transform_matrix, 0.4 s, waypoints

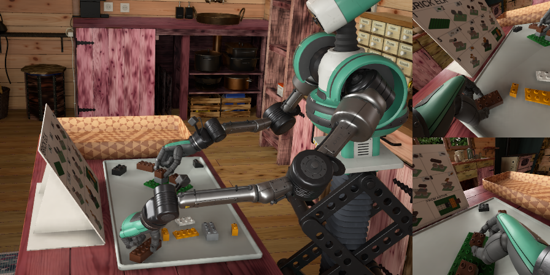R 560 -117 44, 44 49 -76, 74 -67 0, 16, tips 18 24 124, 16 64 125, 7 45 63, -10 43 56, -22 42 51. L 595 323 29, -18 -30 -94, -85 53 -1, 14, tips 15 -27 124, 15 -67 125, 7 -44 64, -10 -42 56, -22 -41 51. Base. Camera 556 1507 711, -8 -95 -32, -100 7 4
right matrix: 0.505 0.744 0.439 0.560 0.563 -0.669 0.485 -0.117 0.654 0.002 -0.756 0.044; gripper: 0.016; thumb: 0.018 0.024 0.124; index: 0.016 0.064 0.125; middle: 0.007 0.045 0.063; ring: -0.010 0.043 0.056; little: -0.022 0.042 0.051
left matrix: -0.496 -0.850 -0.177 0.595 -0.797 0.526 -0.297 0.323 0.346 -0.007 -0.938 0.029; gripper: 0.014; thumb: 0.015 -0.027 0.124; index: 0.015 -0.067 0.125; middle: 0.007 -0.044 0.064; ring: -0.010 -0.042 0.056; little: -0.022 -0.041 0.051
base: 0.000 0.000 0.000

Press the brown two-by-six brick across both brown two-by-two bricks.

right matrix: 0.512 0.741 0.434 0.561 0.563 -0.671 0.482 -0.116 0.649 -0.003 -0.761 0.044; index: 0.017 0.066 0.125; middle: 0.007 0.045 0.062; ring: -0.010 0.044 0.055; little: -0.021 0.041 0.051
left matrix: -0.486 -0.855 -0.182 0.595 -0.803 0.519 -0.293 0.322 0.345 0.003 -0.939 0.039; gripper: 0.000; thumb: 0.018 -0.057 0.113; index: 0.020 -0.038 0.114; middle: 0.007 -0.045 0.063; ring: -0.010 -0.044 0.055; little: -0.021 -0.042 0.051
